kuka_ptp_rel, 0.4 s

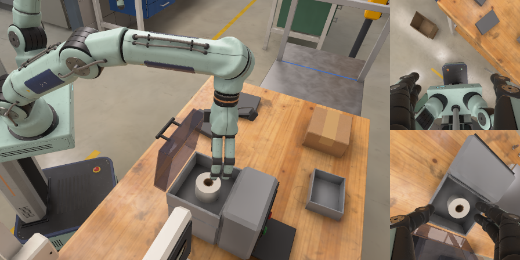R joints 22 40 -10 41 -57 108 42, 606 -656 224, -9 -17 -98, -27 -94 19, 89, tips 0 -57 176, 15 55 178, -15 55 178. L joints -45 26 1 63 -65 134 85, 450 -23 466, 0 0 -100, 0 -100 0, 152, tips 0 92 177, 15 -91 178, -15 -91 178. Torso joints 510. Camera 375 -1102 805, 25 68 -69, 95 -31 3

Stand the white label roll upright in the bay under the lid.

R: PTP_REL {A1 -6.46, A2 -1.90, A3 -0.45, A4 -0.11, A5 -1.57, A6 -4.05, A7 7.81}
R: GRIP(89.9)
L: PTP_REL {A1 -0.03, A2 0.18, A3 -0.02, A4 -0.22, A5 -0.09, A6 0.14, A7 -0.11}
